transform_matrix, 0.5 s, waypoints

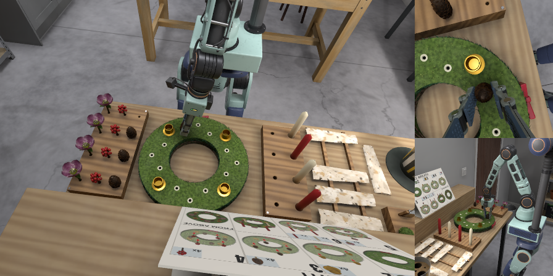R 365 -76 40, 1 -20 -98, -100 -4 0, 31. Base. Camera 853 7 716, -56 0 -83, -11 99 7
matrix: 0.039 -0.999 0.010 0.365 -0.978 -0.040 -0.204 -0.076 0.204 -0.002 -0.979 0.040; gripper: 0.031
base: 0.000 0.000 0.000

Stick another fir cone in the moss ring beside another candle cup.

matrix: 0.039 -0.999 0.010 0.365 -0.978 -0.040 -0.204 -0.076 0.204 -0.002 -0.979 0.049; gripper: 0.048
